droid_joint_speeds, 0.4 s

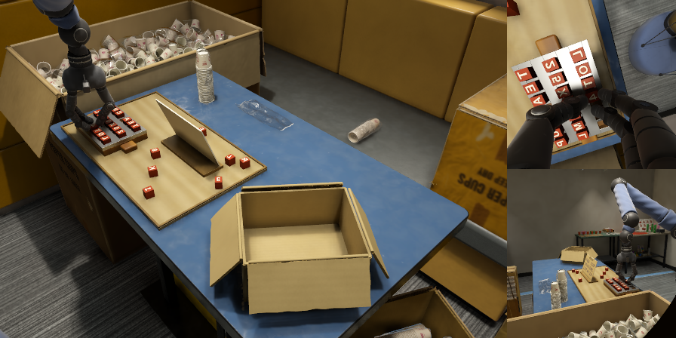R joints -22 129 7 126 -53 21 24, 556 -482 820, -4 4 -100, -46 88 5, 9, tips 0 -17 176, 15 20 178, -15 10 176. Torso joints 484. Base. Camera -432 -1117 1492, 77 13 -62, 16 -99 0

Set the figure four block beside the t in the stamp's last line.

[0.02, 0.00, 0.00, 0.01, -0.01, 0.01, 0.01, 0.90, 0.000, -0.019, 0.005, 0.000, 0.027, 0.007, 0.000, 0.005, 0.000, 0.000, 0.000, 0.000, 0.000]
